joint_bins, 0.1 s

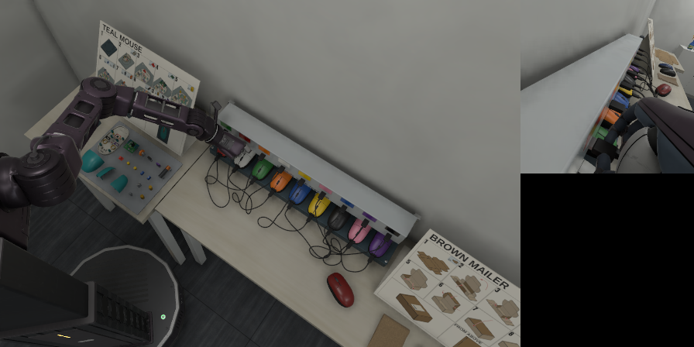R joints 68 6 117 89 108 22 -139, 296 -584 133, 27 -30 -92, -71 -70 3, 4, tips 13 26 91, 15 50 92, 5 36 54, -8 34 49, -16 29 49. Torso joints 797. Base. Camera -352 -513 1293, 43 -9 -90, -16 -99 2

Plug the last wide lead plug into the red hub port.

128 128 128 128 128 128 128 0 128 128 128 128 128 128 128 128 128 128 128 128 128 128 128 128 128 128 128
